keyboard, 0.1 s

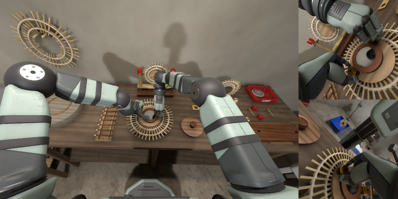R 61 566 366, 0 100 0, -12 0 -99, 19, tips 13 18 104, 13 61 105, 5 37 62, -8 34 55. L -51 567 369, 0 100 -1, -26 -1 -96, 20, tips 13 -17 105, 13 -62 105, 5 -37 62, -9 -33 55. Base. Head 0 50. Camera 648, 0 77 63, 100 0 0

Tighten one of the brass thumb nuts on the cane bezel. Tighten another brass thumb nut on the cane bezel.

L> x1
